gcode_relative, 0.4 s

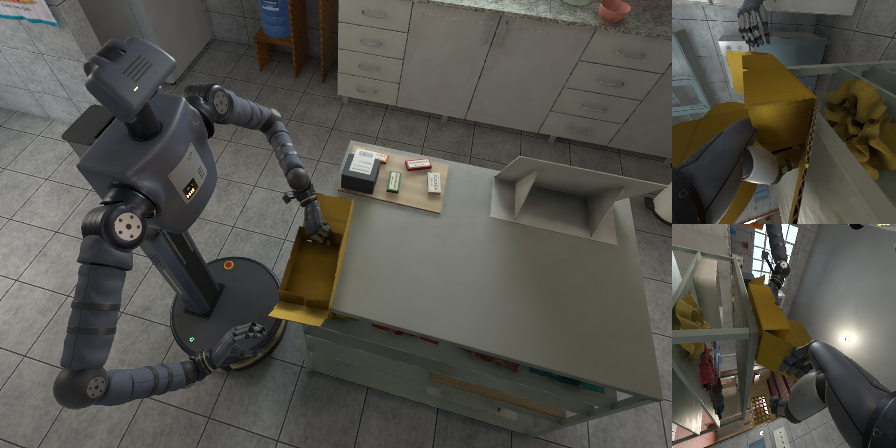R 381 -275 869, 93 26 -24, -6 79 61, 40, tips 15 20 124, 21 74 125, 4 76 125, -13 79 122, -28 80 109. L 482 101 903, 78 0 -63, 0 100 0, 0, tips 17 -41 124, 26 -53 125, 7 -53 124, -10 -43 56, -22 -42 51. Base. Camera 678 -565 2002, -15 54 -83, 96 27 1

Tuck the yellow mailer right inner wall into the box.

T1 G91 G1 X37.1 Y3.1 Z20.3 A-4.4 B-3.4 C11.0 S46.1
T1 M100 (thumb) -1.0 -14.2 2.8
T1 M100 (index) 0.0 8.9 0.8
T1 M100 (middle) 0.0 3.4 1.2
